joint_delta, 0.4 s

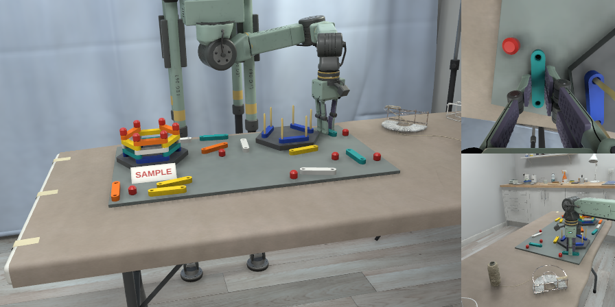R joints -101 98 87 119 82 89 -33, 545 278 30, 0 0 -100, 25 -97 0, 18. Torso joints 550. Base. Camera 1828 -242 470, -92 16 -36, 18 98 -4

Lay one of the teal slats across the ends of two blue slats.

R498515476497475513501482 B500500500
